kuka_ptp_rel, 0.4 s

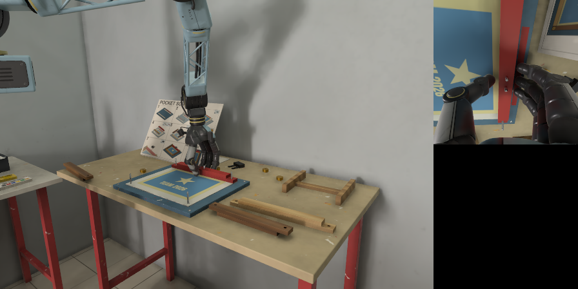R joints 24 76 42 102 93 -40 -130, 698 96 43, 7 0 -100, 93 37 7, 42, tips 0 -34 175, 30 30 178, 0 30 178, -30 31 178. Torso joints 788. Camera 168 -948 433, 48 84 -25, 86 -50 -2

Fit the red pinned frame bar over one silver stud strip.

PTP_REL {A1 0.63, A2 -1.47, A3 0.77, A4 1.10, A5 1.08, A6 -0.48, A7 -0.55}
GRIP(45.5)
SET_thumb({thumb_x 0.0, thumb_y 0.5, thumb_z 0.4})
SET_index({index_x 0.0, index_y 0.3, index_z 0.1})
SET_middle({middle_x 0.0, middle_y 0.8, middle_z 0.0})
SET_ring({ring_x 0.0, ring_y 1.5, ring_z 0.1})
